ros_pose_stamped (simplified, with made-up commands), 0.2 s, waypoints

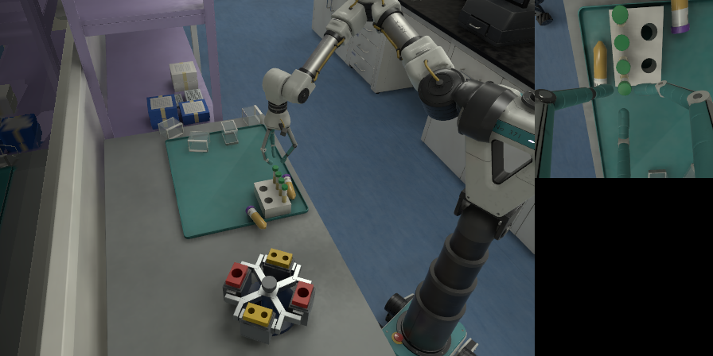R 195 -629 158, 0 0 -100, 53 -85 0, 31, tips 0 -22 199, 19 11 199, -19 11 199. Base. Camera 955 177 1054, -50 -56 -66, -75 66 1
pose: {position: {x: 0.1954, y: -0.6292, z: 0.1582}, orientation: {x: 0.961, y: 0.278, z: 0.001, w: 0.001}}
gripper: {position: 0.0312}
thumb: {thumb_x: 0.0000, thumb_y: -0.0221, thumb_z: 0.1994}
index: {index_x: 0.0190, index_y: 0.0112, index_z: 0.1993}
middle: {middle_x: -0.0191, middle_y: 0.0107, middle_z: 0.1994}
base: {forward: 0.0000, left: 0.0000, turn_left: 0.000}

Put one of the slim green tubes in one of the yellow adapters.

pose: {position: {x: 0.1962, y: -0.6296, z: 0.1371}, orientation: {x: 0.961, y: 0.278, z: 0.000, w: 0.001}}
thumb: {thumb_x: 0.0000, thumb_y: -0.0220, thumb_z: 0.1995}
index: {index_x: 0.0188, index_y: 0.0114, index_z: 0.1997}
middle: {middle_x: -0.0194, middle_y: 0.0108, middle_z: 0.1995}
